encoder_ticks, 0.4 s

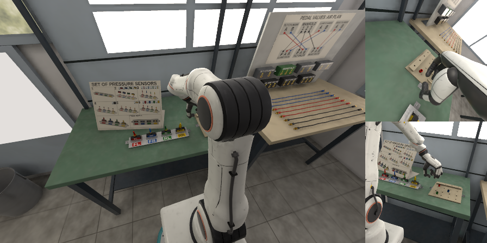R joints 1 11 106 -61 74 78, 589 -137 934, -1 1 -100, 16 -99 -2, 9, tips 24 45 154, 25 88 156, 9 61 105, -14 57 94, -30 56 85. Torso joints 422. Base. Camera 20 132 1492, 68 -21 -70, -30 -95 0
2065,2175,3257,1349,2886,2939,9,24,45,154,25,88,156,9,61,105,-14,57,94,-30,56,85,422,0,0,2048

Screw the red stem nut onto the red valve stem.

2139,2223,3255,1354,2751,2941,8,24,45,154,25,88,156,9,62,105,-14,57,93,-30,56,85,422,0,0,2048
